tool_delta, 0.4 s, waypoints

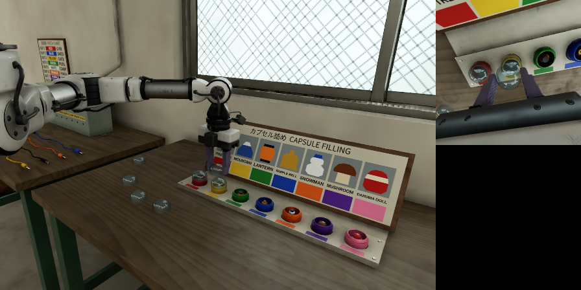R 6 333 756, 0 100 1, 80 0 -60, 44. Base. Camera 416, 1 33 94, 100 -2 0

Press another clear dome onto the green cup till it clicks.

R500576515499501500496 B500500500
